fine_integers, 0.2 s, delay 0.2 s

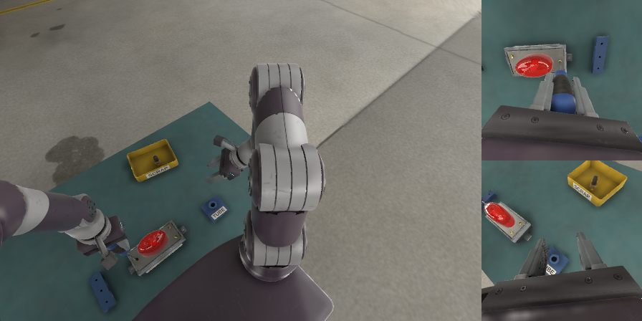R 385 -256 179, 51 52 -69, 72 -70 1, 50. L 351 87 190, -2 4 -100, 23 97 3, 30. Base. Camera -5 -50 858, 43 -38 -82, -66 -75 0
38472,-25640,17859,-24256,-10282,-10509,5045,35123,8656,18970,-3535,-30962,-545,2995,0,0,0

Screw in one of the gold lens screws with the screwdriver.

38497,-25640,17855,-24259,-10281,-10501,5045,35253,8875,18607,-17247,-26033,-815,2086,-3,10,0
